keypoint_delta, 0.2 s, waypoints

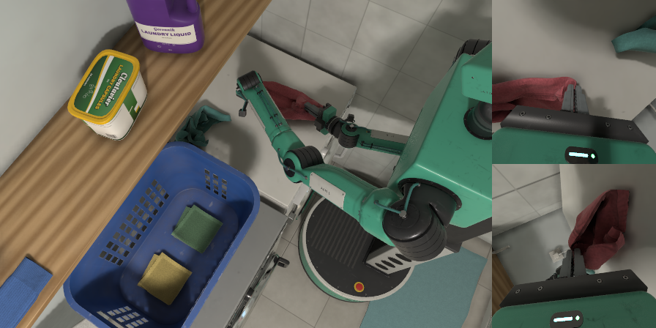R 217 1332 760, -64 25 72, 2 95 -31, 3. L 5 1363 790, 6 98 18, -86 -4 50, 3. Base. Camera 1403, -2 93 36, 100 2 0

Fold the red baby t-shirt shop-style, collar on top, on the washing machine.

R499500498502510499503501501 L500500500504500498496500502 B500500500
